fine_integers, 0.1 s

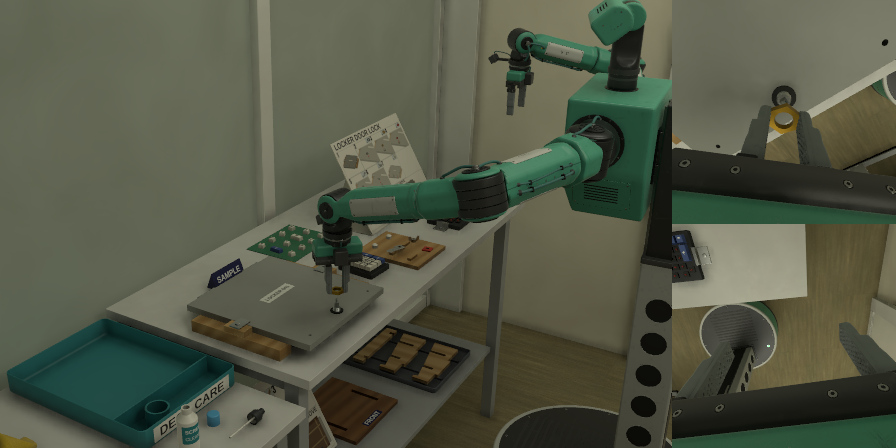R 434 -428 1187, 0 1 -100, 0 -100 -1, 110. L 551 574 969, 1 0 -100, -76 -65 0, 27. Base. Camera -286 2186 1887, 43 -82 -38, -89 -46 0
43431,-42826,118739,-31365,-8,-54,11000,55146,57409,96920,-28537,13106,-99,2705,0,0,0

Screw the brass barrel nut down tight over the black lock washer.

43438,-42821,118738,-31354,-8,-55,11000,55071,57345,96715,-28538,13108,-99,1719,2,3,-4
